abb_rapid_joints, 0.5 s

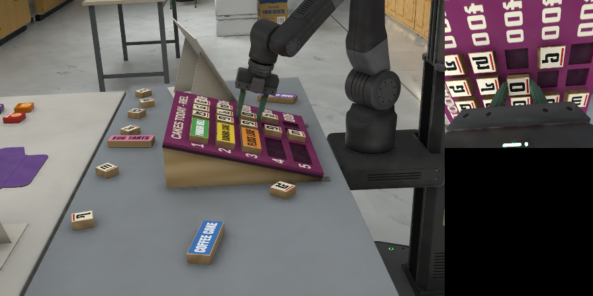R joints -30 13 114 -12 41 -53, 421 99 895, 26 0 -97, -97 -1 -26, 45. Torso joints 346. Base. Camera 461 1640 1424, 2 -93 -38, -100 0 -5
MoveAbsJ [-29.6,12.9,114.1,-11.6,40.6,-53.1], vmax, fine, tool0;
g_MoveTo 44.9;
Set_torso [346.2];
Set_base [0.0,0.0,0.0];

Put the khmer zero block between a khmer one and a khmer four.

MoveAbsJ [-29.4,13.8,114.5,-12.0,39.2,-52.9], vmax, fine, tool0;
g_MoveTo 33.8;
